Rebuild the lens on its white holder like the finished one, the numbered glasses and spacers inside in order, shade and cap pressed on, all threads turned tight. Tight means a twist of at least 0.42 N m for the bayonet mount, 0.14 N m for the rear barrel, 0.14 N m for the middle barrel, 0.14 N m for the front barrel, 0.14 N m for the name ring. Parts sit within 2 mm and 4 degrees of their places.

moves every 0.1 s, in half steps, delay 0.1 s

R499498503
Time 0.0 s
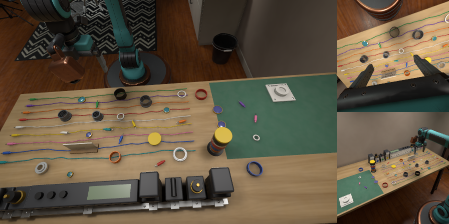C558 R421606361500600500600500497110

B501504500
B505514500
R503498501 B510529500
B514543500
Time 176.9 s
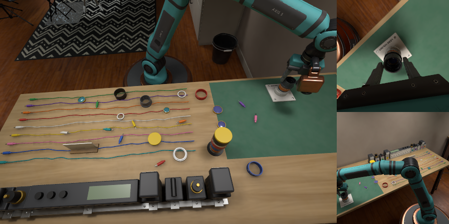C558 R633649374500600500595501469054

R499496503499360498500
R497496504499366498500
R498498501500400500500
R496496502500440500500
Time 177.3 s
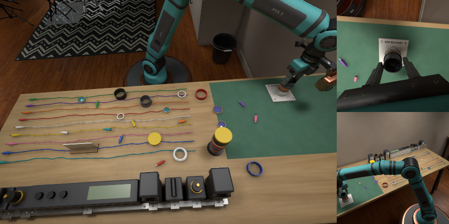C558 R633649374500600500591500541054

R498498501
hold
hold
hold
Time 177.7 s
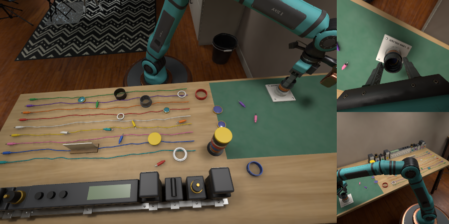C558 R633649374500600500578500563054

R498496501500546500484
R498496501500590500500
R498496501500630500500
R498496501500646500500
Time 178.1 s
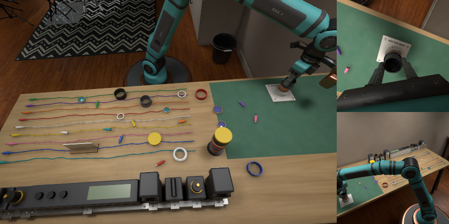C558 R633649374500600500587500550046

R498496501500652500500
R498496501500654500500
R498496501498654501500
R498496501498648501500
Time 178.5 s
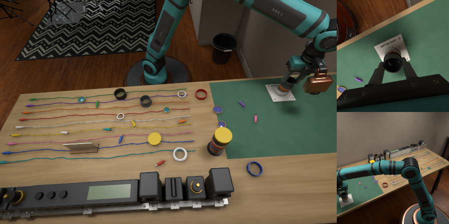C558 R633649374500600500594500465046

R498496501498610501500
hold
R498496501500530500500
hold
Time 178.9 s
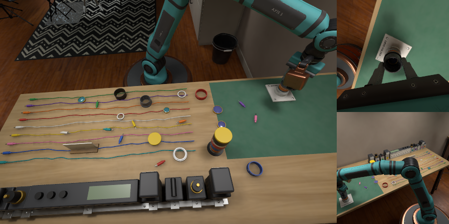C558 R633649374500600500564500423047

hold
hold
R499496503500504500510
R499496503500502500509
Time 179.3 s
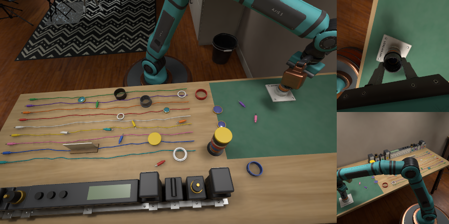C558 R633649374500600500560500420046

hold
hold
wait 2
R498482501499502498513
R498466501
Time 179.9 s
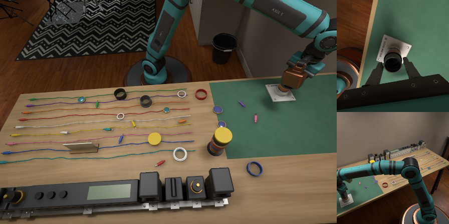C558 R633649374500600500559501419055

R497436499500500500500
R494416497500496500500
R488416486500492500500
R478428471500488500500
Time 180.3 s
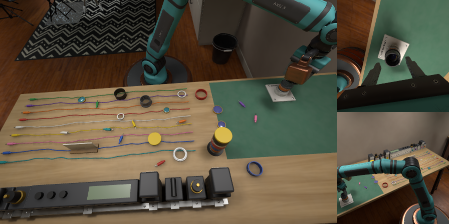C558 R633640374500600500559500420068

R465456448500482500500
R451482426500476500500
R439504403500472500500
R428518387498468501500
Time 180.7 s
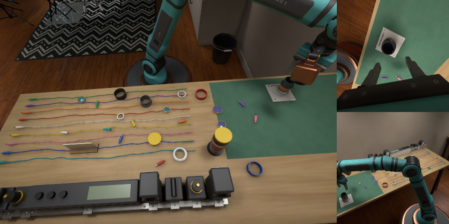C558 R628633366500600500567500426068

R421526379498466501500
R418530374498464501500
R418532374499464498500
R417532372499462498500
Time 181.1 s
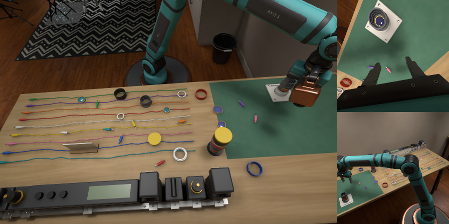C558 R616638348500600500579500439068

R417532372499464498500
R417532372498464501500
R417532372498464501500
R417532372498464501500
